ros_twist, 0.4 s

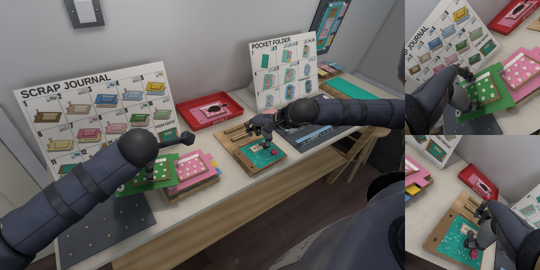R 460 -247 69, 0 0 -100, 100 5 0, 22, tips 17 21 106, 16 73 108, 7 44 75, -10 41 66, -21 39 59. L 487 130 112, 0 0 -100, -99 13 0, 57, tips 14 -11 125, 24 -81 126, 7 -85 125, -10 -43 56, -22 -41 51. Base. Camera 106 206 598, 61 -39 -69, -50 -86 6

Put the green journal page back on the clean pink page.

right_twist: {linear: {x: -0.006, y: -0.047, z: -0.059}, angular: {x: -0.01, y: 0.01, z: -0.09}}
right_gripper: {position: 0.022}
right_thumb: {thumb_x: 0.000, thumb_y: 0.000, thumb_z: 0.000}
right_index: {index_x: 0.000, index_y: 0.000, index_z: 0.000}
right_middle: {middle_x: 0.000, middle_y: 0.000, middle_z: 0.000}
right_ring: {ring_x: 0.000, ring_y: 0.000, ring_z: 0.000}
right_little: {little_x: 0.000, little_y: 0.000, little_z: 0.000}
left_twist: {linear: {x: -0.016, y: -0.195, z: -0.002}, angular: {x: 0.00, y: 0.00, z: 0.44}}
left_gripper: {position: 0.042}
left_thumb: {thumb_x: 0.000, thumb_y: 0.000, thumb_z: 0.000}
left_index: {index_x: 0.000, index_y: 0.000, index_z: 0.000}
left_middle: {middle_x: 0.000, middle_y: 0.000, middle_z: 0.000}
left_ring: {ring_x: 0.000, ring_y: 0.000, ring_z: 0.000}
left_little: {little_x: 0.000, little_y: 0.000, little_z: 0.000}
cmd_vel: {linear: {x: 0.000, y: 0.000}, angular: {z: 0.000}}
